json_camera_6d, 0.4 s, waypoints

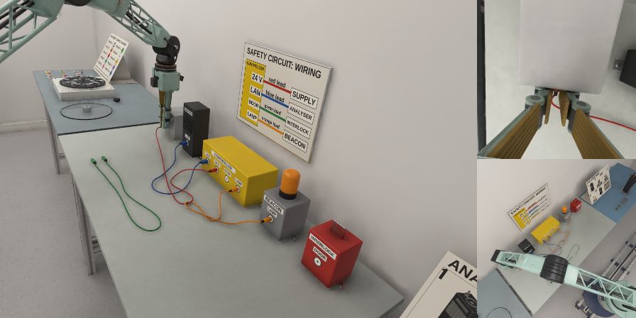R -337 -165 1449, -12 89 45, 55 44 -71, 12. Base. Camera 626, 11 -88 -46
{"arm": {"position": [-0.337, -0.165, 1.449], "rotation": [0.824, -0.161, 0.543, 0.553, 0.437, -0.710], "gripper": 0.012}, "base": [0.000, 0.000, 0.000]}

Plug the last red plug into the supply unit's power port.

{"arm": {"position": [-0.339, -0.164, 1.449], "rotation": [0.825, -0.177, 0.537, 0.554, 0.439, -0.707], "gripper": 0.000}, "base": [0.000, 0.000, -0.001]}
